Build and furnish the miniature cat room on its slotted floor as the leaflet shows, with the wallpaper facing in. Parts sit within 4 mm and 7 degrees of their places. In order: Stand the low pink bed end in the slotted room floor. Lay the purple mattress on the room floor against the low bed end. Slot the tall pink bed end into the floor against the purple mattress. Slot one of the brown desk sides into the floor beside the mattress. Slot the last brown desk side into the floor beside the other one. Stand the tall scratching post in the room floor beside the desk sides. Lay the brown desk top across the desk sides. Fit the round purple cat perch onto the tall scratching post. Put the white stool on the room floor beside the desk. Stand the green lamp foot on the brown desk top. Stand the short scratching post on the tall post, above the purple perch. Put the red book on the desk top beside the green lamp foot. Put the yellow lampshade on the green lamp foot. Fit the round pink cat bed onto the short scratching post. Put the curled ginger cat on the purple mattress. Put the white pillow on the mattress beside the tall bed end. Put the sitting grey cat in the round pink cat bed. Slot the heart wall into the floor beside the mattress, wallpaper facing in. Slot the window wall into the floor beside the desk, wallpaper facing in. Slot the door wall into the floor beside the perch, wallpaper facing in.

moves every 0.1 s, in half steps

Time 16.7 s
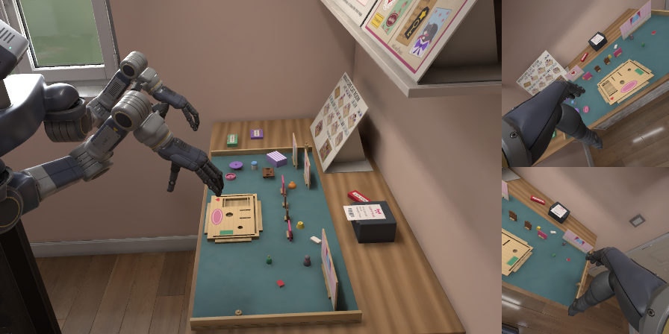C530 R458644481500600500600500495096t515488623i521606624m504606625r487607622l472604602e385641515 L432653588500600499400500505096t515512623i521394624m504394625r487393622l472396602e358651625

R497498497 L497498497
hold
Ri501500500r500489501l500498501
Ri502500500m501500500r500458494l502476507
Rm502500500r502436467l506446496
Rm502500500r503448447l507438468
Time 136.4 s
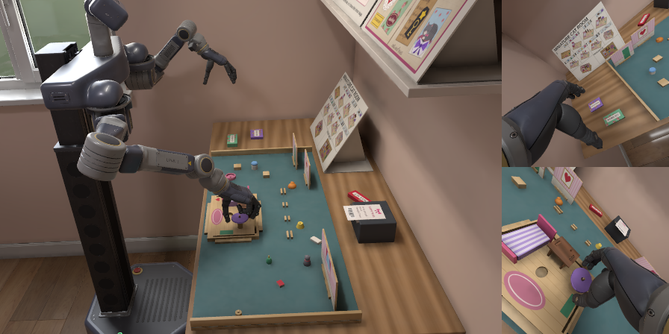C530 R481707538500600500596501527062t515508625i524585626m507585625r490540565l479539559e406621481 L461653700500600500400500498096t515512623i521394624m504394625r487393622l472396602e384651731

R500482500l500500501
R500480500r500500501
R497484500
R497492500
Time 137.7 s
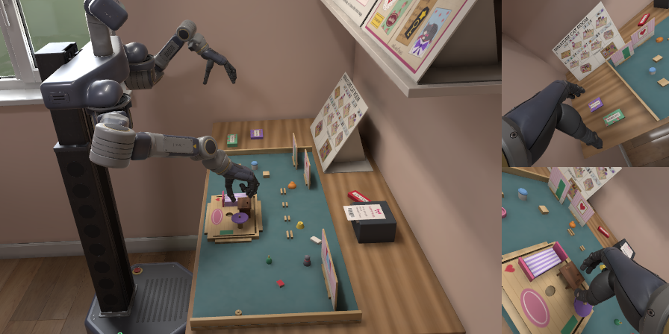C530 R483698555503600500588497547039t515519625i524573626m507573625r490540566l479539559e413615484 L461653700500600500400500498096t515512623i521394624m504394625r487393622l472396602e384651731

R509502596500462494500t501507499i499496499m500497499r500500498l500500498
R509504596499462493500t500502500i500499500m500499500r500500501l501500500
R508506595499464493500i500501500r500500501e578510541
R508506595497464494500m500501501l500500501
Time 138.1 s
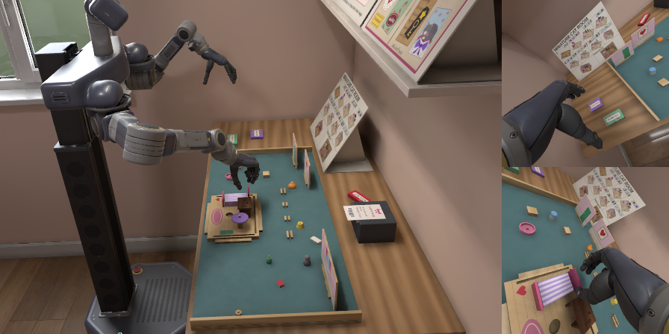C530 R486699576507600500571495570035t515522625i524571625m507572625r490540566l479539559e429619491 L461653700500600500400500498096t515512623i521394624m504394625r487393622l472396602e384651731

R508504595497464494500
R509504596499464493500
R509506596499464493500e569502564
R508506595496464493500e568496574
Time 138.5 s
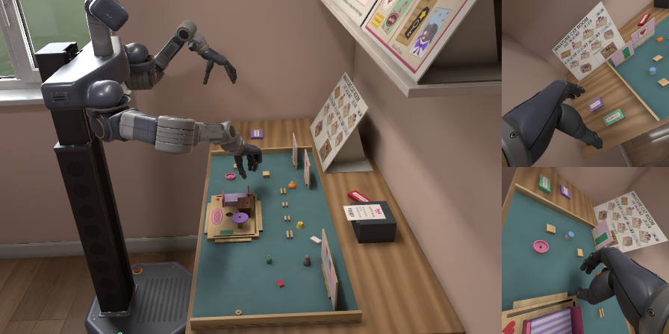C530 R488700597512599500549494587036t515521625i524572625m507572625r490540566l478539559e446620504 L461653700500600500400500498096t515512623i521394624m504394625r487393622l472396602e384651732

R508504595496464493500e562500579
R508504595497464494500
R508504595496464493500
R509504594496464493500
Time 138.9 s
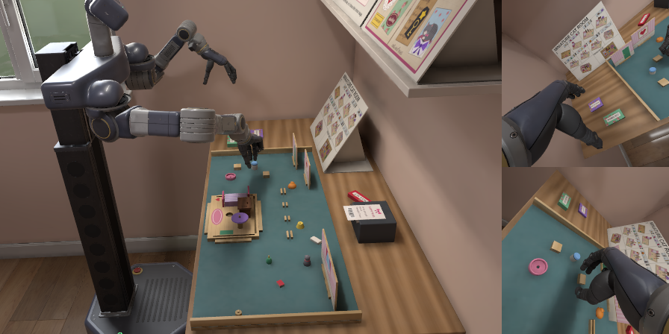C530 R490702616516599500527496596036t515521625i524572625m507572625r490540566l478539559e458621521 L461653700500600500400500498096t515512623i521394624m504394625r487393622l472396602e383651731

R508508592494466494500e536538579
R507512585494468494500e529536577
R504514568497474494500e521538563
R503516547499480496500e512534544
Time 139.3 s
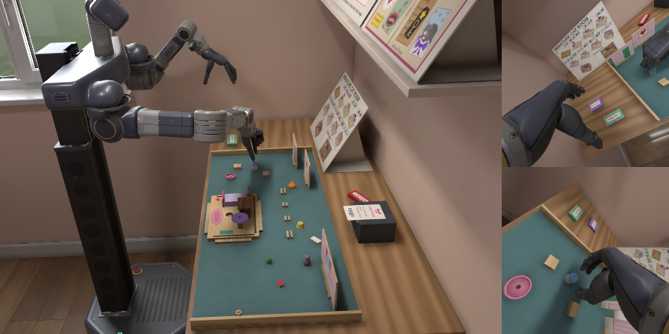C530 R492705636520598500502499600036t515521625i524572625m507572625r490540566l478539559e464629537 L461653700500600499400500498096t515512623i521394624m504394625r487393622l472396602e384651732

R501514521e506518527
R500510506499496499500e503512514
hold
R499500499
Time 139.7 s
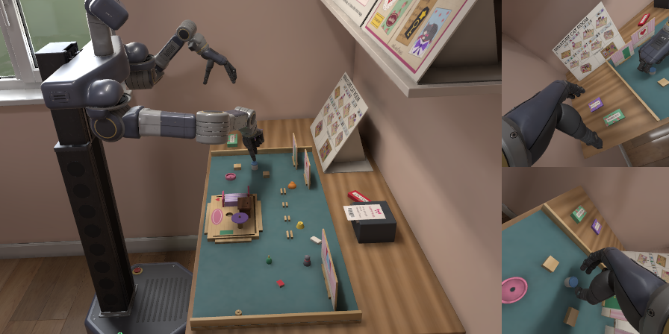C530 R493707638520598500498500600036t515521625i524572625m507572625r490540566l478539559e465632540 L461653700500600499400500498096t515512623i521394624m504394625r487393622l472396602e383651731

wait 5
R497498497
hold
hold
R500508494
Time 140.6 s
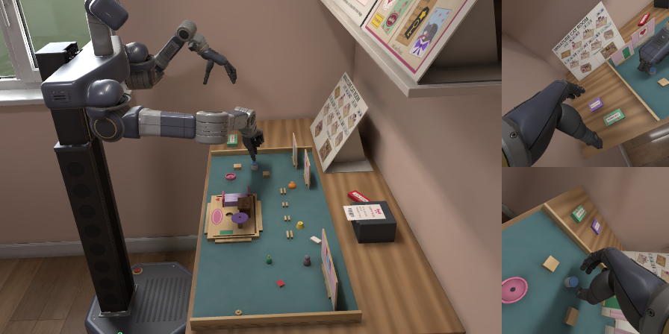C530 R493707637520598500498500600036t515521625i524572625m507572625r490540566l478539559e465632540 L461653700500600499400500498096t515512623i521394624m504394625r487393622l472396602e383651731

R500520494501502499500
R500532494
R497536497
R497530497
